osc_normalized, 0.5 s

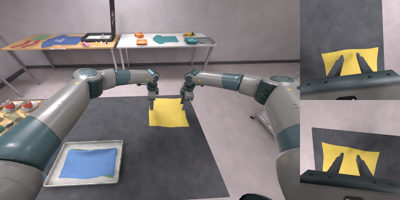R 675 -281 57, 0 0 -100, -100 6 0, 52. L 690 -46 58, 0 0 -100, 100 -6 0, 52. Base. Camera 139 -6 682, 70 -3 -72, -5 -100 0

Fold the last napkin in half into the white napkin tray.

[-0.010, -0.008, -0.064, 0.000, 0.000, 0.000, 0.19, -0.005, 0.001, -0.067, 0.000, 0.000, 0.000, 0.19, 0.000, 0.000, 0.000]
